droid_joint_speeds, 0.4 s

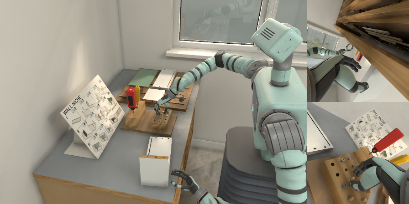R joints 59 69 -71 102 65 -45 54, 536 -257 84, 3 1 -100, 94 34 3, 20, tips 13 23 104, 20 56 105, 6 55 105. L joints -16 22 -22 102 -19 37 -89, 387 177 52, 95 10 31, -11 99 0, 40, tips 12 -13 104, 20 -65 105, 6 -65 105. Torso joints 273. Base. Camera 268 936 912, 22 -82 -52, -97 -25 -2

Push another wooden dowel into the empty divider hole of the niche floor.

[-0.02, -0.02, 0.00, -0.02, -0.02, 0.02, -0.01, 0.76, 0.000, 0.000, 0.000, 0.000, 0.000, 0.000, 0.000, 0.000, 0.000, 0.00, 0.00, 0.00, 0.00, 0.00, 0.00, 0.00, 0.51, 0.000, 0.000, 0.000, 0.000, 0.000, 0.000, 0.000, 0.000, 0.000, 0.000, 0.000, 0.000, 0.000]
